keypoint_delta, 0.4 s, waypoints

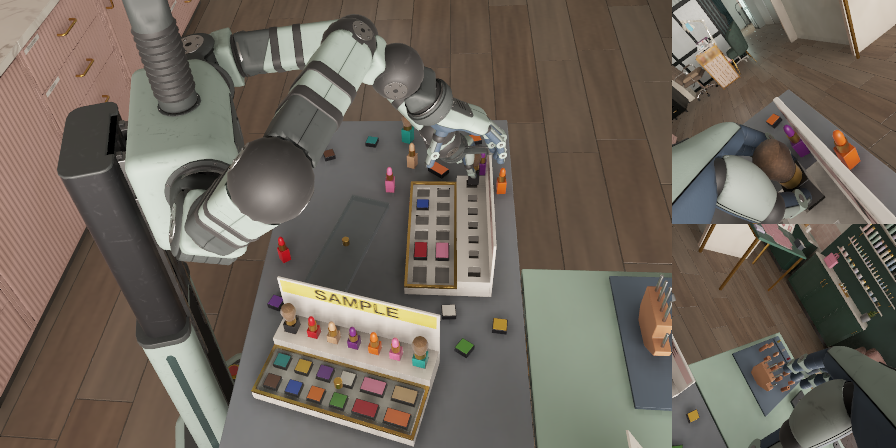R 119 671 756, 0 100 0, 99 0 17, 81, tips 13 -10 103, 18 89 104, 3 90 105, -11 90 102. L 199 1025 1106, 30 95 -5, -15 0 -99, 19, tips 13 -24 104, 19 -56 105, 6 -56 105, -8 -36 47. Base. Camera 1120, -8 72 69, 99 10 0

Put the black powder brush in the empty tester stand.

R499500501501499499501499499 L500502499505500516500500487t501488496i499507498m500506498r500500500 B500500500
